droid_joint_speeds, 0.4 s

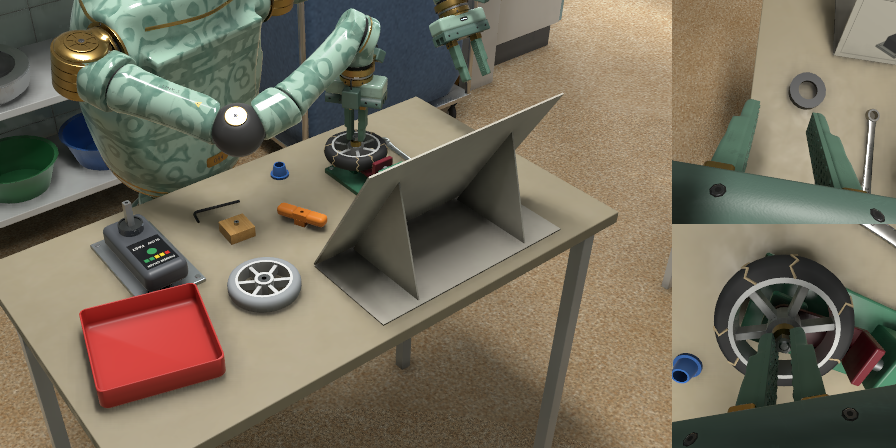R joints 89 -13 -70 81 127 -143 -150, 432 128 913, 0 0 -100, 91 40 0, 12. L joints 88 86 -65 119 -118 74 -3, 533 384 977, 59 -18 -79, -30 -95 -1, 40. Torso joints 219. Camera 1387 -1023 1799, -53 60 -60, 76 65 -1

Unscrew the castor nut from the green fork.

[0.17, 0.06, -0.18, -0.01, -0.03, 0.36, 0.84, 0.75, 0.00, 0.00, 0.00, 0.00, 0.00, 0.00, 0.00, 0.64, 0.000]
